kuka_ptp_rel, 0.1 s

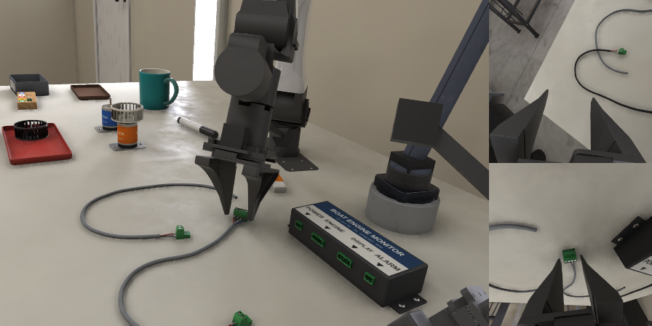R joints 55 6 123 32 92 5, 242 -43 16, 22 25 -94, -76 65 -1, 34. L joints -38 -23 141 42 53 79, 315 327 109, 58 -30 -75, -79 -43 -44, 75. Camera 443 475 300, -34 -87 -36, -94 33 8

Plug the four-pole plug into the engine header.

R: PTP_REL {A1 0.00, A2 0.11, A3 0.11, A4 -0.18, A5 0.00, A6 0.00}
